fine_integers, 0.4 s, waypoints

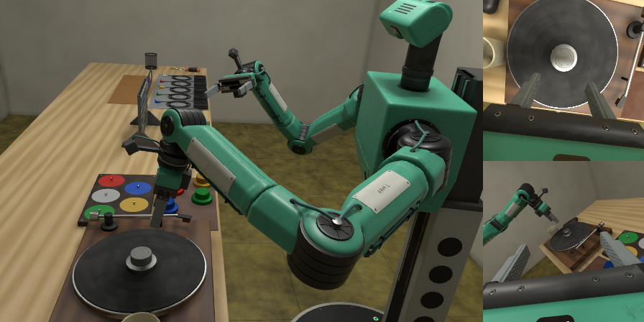R 563 -149 348, 33 94 -11, 89 -35 -28, 110. L 631 356 217, 25 5 -97, 19 -98 0, 70. Camera 402 1139 729, 6 -90 -43, -99 -10 7
56343,-14904,34762,-16352,-8370,-11896,11000,63058,35552,21723,-30741,-2903,-4006,7033

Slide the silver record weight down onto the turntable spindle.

done
